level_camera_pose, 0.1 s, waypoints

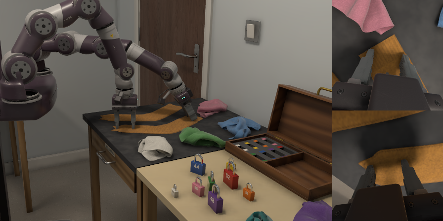R -150 528 1412, 1 100 1, 100 -1 2, 52. L 117 523 1537, 46 88 12, 26 0 -97, 52. Base. Camera 1363, 1 31 95, 100 -2 0
R462632603501600501600499502052 L529631634546588512526500403052 B500500500

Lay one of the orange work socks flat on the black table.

R462633603501600500600499501042 L529631634545588512526500403042 B501500500
